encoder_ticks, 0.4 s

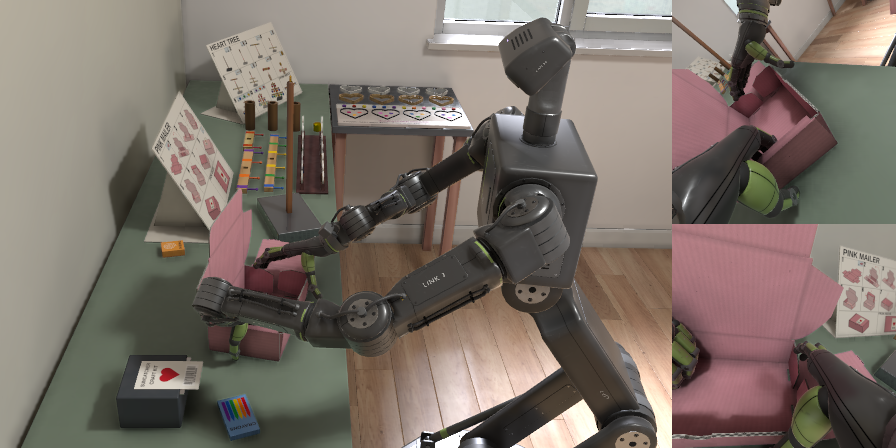R joints 39 25 -65 108 3 -79 101, 506 -32 829, 26 38 -89, 90 -42 8, 96, tips 15 -37 106, 22 133 105, 4 130 108, -12 131 105, -30 125 84. L joints 59 24 -56 49 94 -78 -87, 566 159 798, 6 -2 -100, 14 99 -1, 32, tips 15 -23 124, 21 -70 126, 4 -71 125, -12 -71 121, -27 -73 109. Torso joints 409. Base. Camera 263 1307 1755, 9 -87 -49, -99 -12 4
2495,2333,1312,3276,2080,1152,3201,96,15,-37,106,22,133,105,4,130,108,-12,131,105,-30,125,84,2721,2326,1414,2604,3116,1162,1053,32,15,-23,124,21,-70,126,4,-71,125,-12,-71,121,-27,-73,109,409,0,0,2048

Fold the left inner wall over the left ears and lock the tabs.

2492,2314,1312,3257,2081,1132,3209,96,15,-37,106,15,118,114,4,130,108,-12,130,105,-30,125,84,2719,2323,1409,2598,3110,1165,1048,34,15,-24,124,21,-73,127,4,-70,125,-12,-70,122,-27,-73,109,408,0,0,2048
